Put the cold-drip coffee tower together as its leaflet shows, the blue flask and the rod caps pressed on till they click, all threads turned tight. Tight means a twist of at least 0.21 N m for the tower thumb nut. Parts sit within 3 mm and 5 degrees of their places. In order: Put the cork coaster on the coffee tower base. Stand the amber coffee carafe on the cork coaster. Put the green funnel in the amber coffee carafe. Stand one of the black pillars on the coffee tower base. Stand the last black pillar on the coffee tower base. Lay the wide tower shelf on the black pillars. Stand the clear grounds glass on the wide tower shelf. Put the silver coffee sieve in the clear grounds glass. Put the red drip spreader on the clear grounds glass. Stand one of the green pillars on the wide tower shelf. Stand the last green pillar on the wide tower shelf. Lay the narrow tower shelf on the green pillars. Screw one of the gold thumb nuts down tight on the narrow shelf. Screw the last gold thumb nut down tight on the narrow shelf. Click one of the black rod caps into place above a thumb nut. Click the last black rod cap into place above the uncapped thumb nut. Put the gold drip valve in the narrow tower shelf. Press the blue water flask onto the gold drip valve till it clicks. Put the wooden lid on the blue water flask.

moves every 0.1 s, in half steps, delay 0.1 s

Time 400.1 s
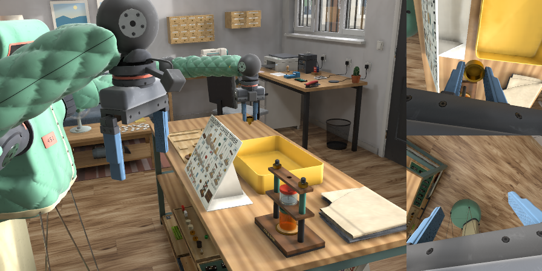C519 R473559392500600500455500411110e363560365 L545609608500600500599500517032e459566697

L523498397500506500500
L523498394499506498500
L524498398499506498500
L521500398499506498500
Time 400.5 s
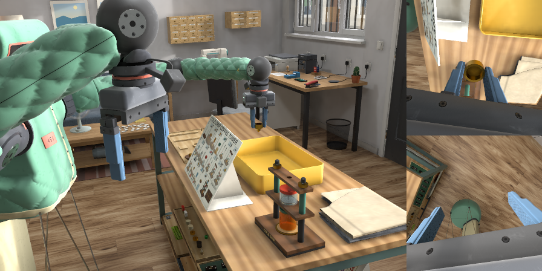C519 R473559392500600500455500411110e363560365 L551609585500600500599500512032e470566679

L521502395499506498500e545502396
L523504397500506500500e542502391
L524506396500506500500e541504381
L523508394499506498500
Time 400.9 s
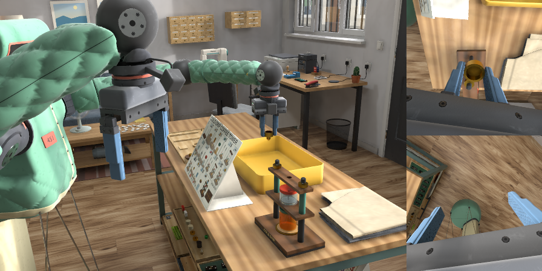C519 R473559392500600500455500411110e363560365 L556611562499600500600501508032e478565658

L523508397
L522512400500502497500
L520518407
L516528420499502498500
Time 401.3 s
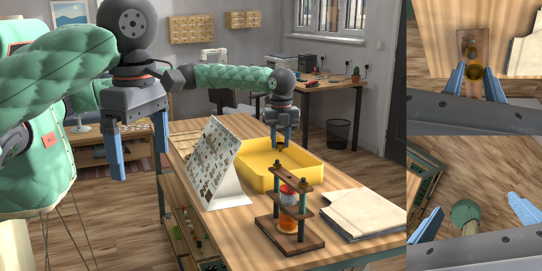C519 R473559392500600500455500411110e363560365 L562614539500600500600500505032e483566636

L512536446
L505534469
L503526485
L499518493
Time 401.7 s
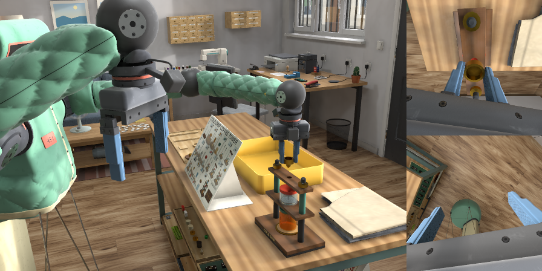C519 R473559392500600500455500411110e363560365 L564622528500600500600500505032e484570627

L499514496
L499506498
hold
hold
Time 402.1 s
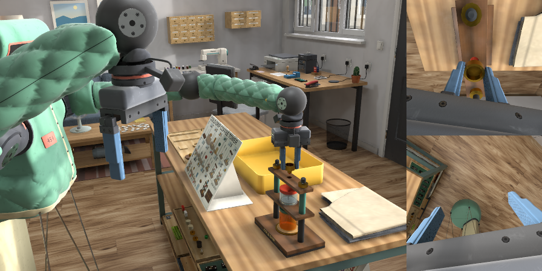C519 R473559392500600500455500411110e363560365 L565625526500600500600500505032e484572626

hold
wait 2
L498496504
L497496505
hold
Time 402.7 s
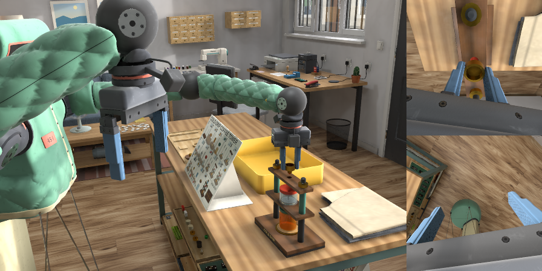C519 R473559392500600500455500411110e363560365 L565625527500600500600500505032e484572627

hold
hold
L497502503
L497510503
L497512503
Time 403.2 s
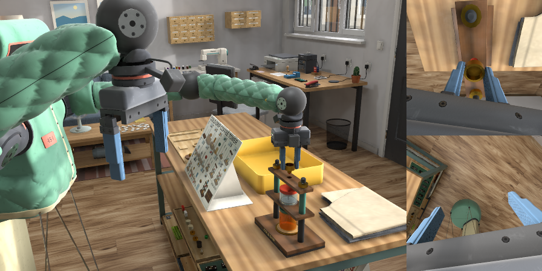C519 R473559392500600500455500411110e363560365 L565625527500600500600500505032e484572627

L497510503
L497508503
L497508503
L498508501
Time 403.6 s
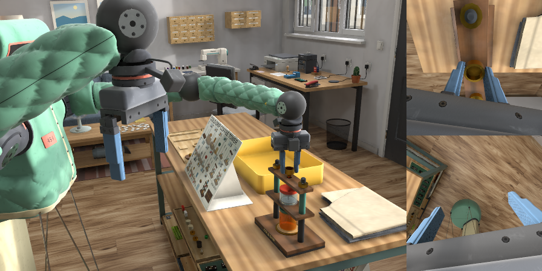C519 R473559392500600500455500411110e363560365 L565629527500600500600500505032e484574627

L498510501
L497512503
L497510503
L497504503
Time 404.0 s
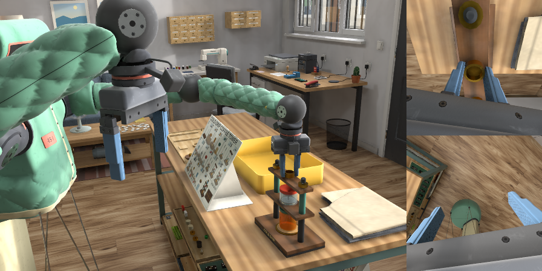C519 R473559392500600500455500411110e363560365 L565632527500600500600500505032e484576627

hold
hold
L497500503500500500511
hold
hold
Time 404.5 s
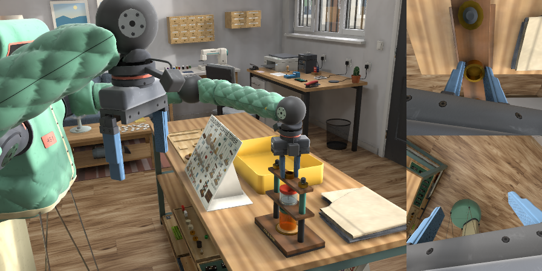C519 R473559392500600500455500411110e363560365 L565632527500600500600500505043e484576627

hold
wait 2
L497470505
L494444515
L487428540
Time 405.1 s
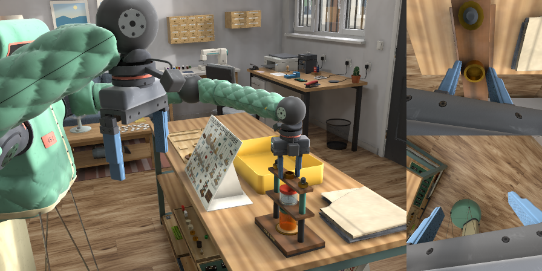C519 R473559392500600500455500411110e363560365 L565629528500600500600500505043e484573628

L480430566500500500533
L475442592
L473460601
L473472607
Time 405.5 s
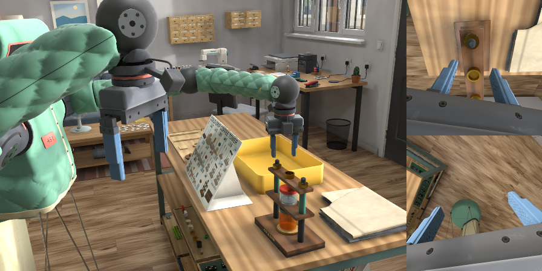C519 R473559393500600500455500411110e363560365 L560616543501600500600499505076e481567646

L473474607
L471476608
L471476608e474494577
L471480608e469498578
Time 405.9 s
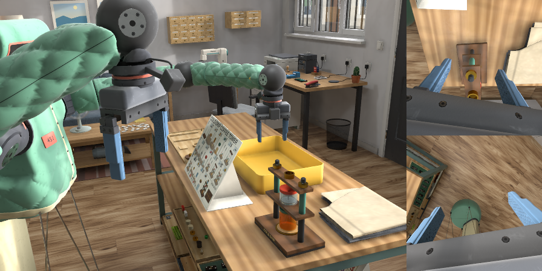C519 R473559392500600500455500411110e363560365 L555611566501600500600499505076e474565668

L470486607e468502574
L471494608
L471496608
L473498610
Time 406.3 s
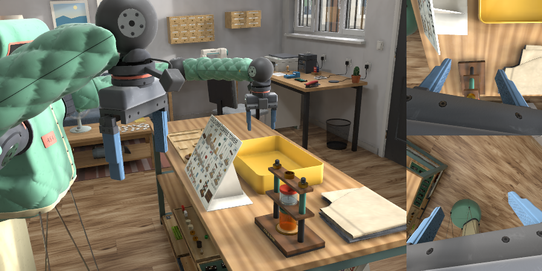C519 R473559392500600500455500411110e363560365 L549609588501600500600499505076e465565688

L471498611
L471498608
L471496608e452508564
L470496610e451502560
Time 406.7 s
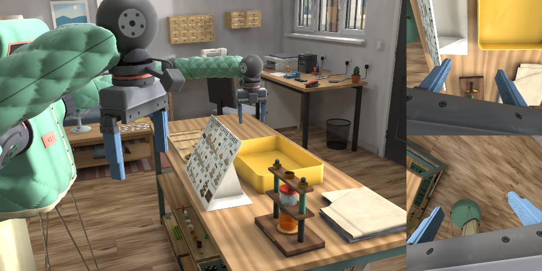C519 R473559392500600500455500411110e363560365 L543609612501600500600499505076e453567705

L470498610
L471498608
L471498611
L471496608
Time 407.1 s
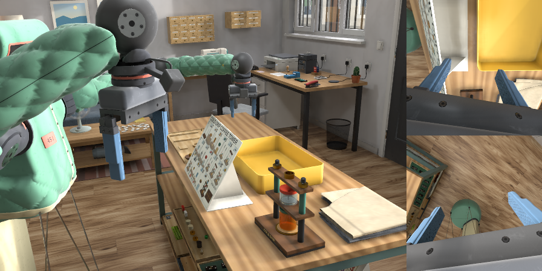C519 R473559392500600500455500411110e363560365 L537609635500600500600500505076e440569719

L471496611
L471498608e447504542
L473498607
L473496607
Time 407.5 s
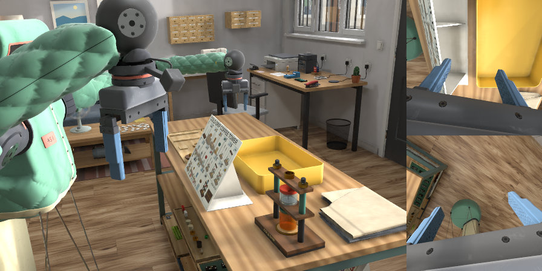C519 R473559393500600500455500411110e363560365 L531609659500600500600500505076e425570731

L470500610
L470500610
L471502608e451508529
L475518603e451506526
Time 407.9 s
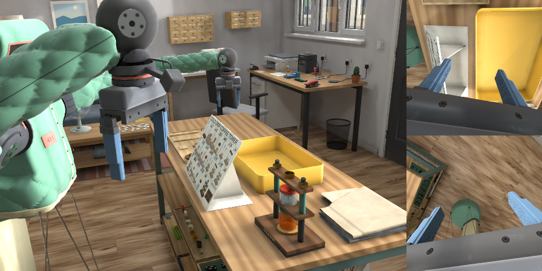C519 R473559392500600500455500411110e363560365 L525609682500600500600500505076e411573739

L475538597
L476560586
L480574575
L481582571
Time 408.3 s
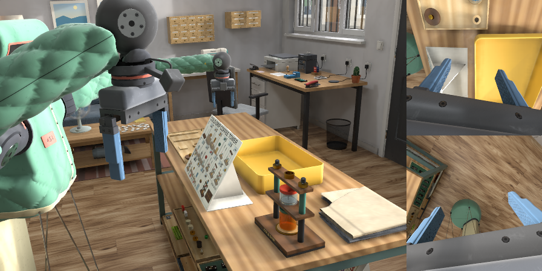C519 R473559393500600500455500411110e363560365 L521619701500600500600500505076e400577745

L480584569
L479584571
L479580568
L480582569
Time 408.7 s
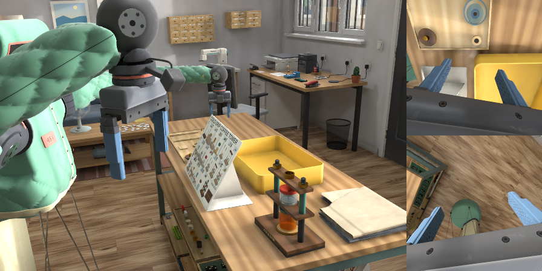C519 R473559393500600500455500411110e363560365 L517638717500600500600500505076e392582748

L482580565e488512505
L484572558
L488556547
L489540533
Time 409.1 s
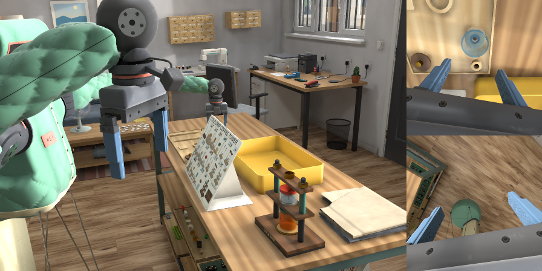C519 R473559393500600500455500411110e363560365 L513655730500600500600500505076e389584749

L493524522
L496510511
L497500503
hold
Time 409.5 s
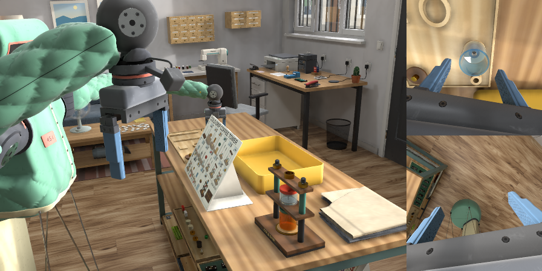C519 R473559393500600500455500411110e363560365 L512660734500600500600500505076e388585749

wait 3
L499498498
L499498496
hold
L499496498
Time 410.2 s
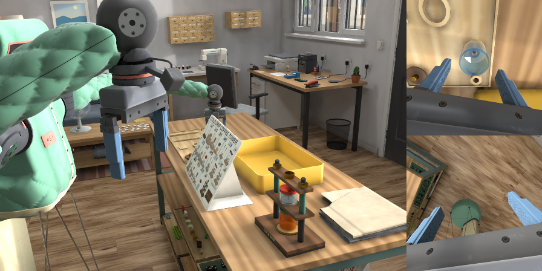C519 R473559393500600500455500411110e363560365 L513660734500600500600500505076e388585749

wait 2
L497518500
L497538500
L498548501
L498546501
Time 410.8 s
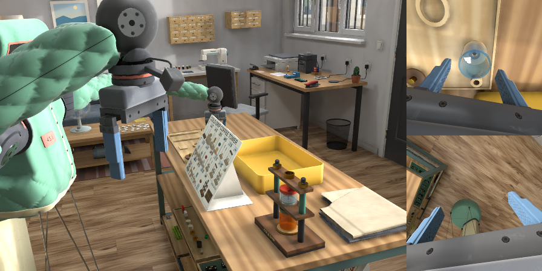C519 R473559393500600500455500411110e363560365 L512666734500600500600500505076e389586749

L497534500
L497522500
L497510500
hold
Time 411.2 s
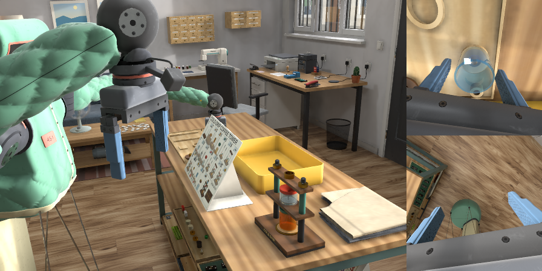C519 R473559393500600500455500411110e363560365 L512673734500600500600500505076e390588748

hold
L499496498500500500460
L499496498500500500460
L500496500500500500460
